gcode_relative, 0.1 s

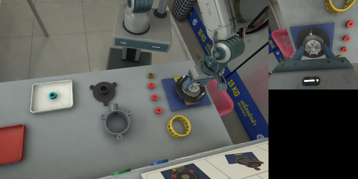R 501 261 909, 0 0 -100, 27 -96 0, 68. Camera 844 -38 1463, -46 7 -88, -6 99 11

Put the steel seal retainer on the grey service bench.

G91 G1 X0.2 Y-0.4 Z-0.2 A0.2 B0.1 C0.0 S67.9
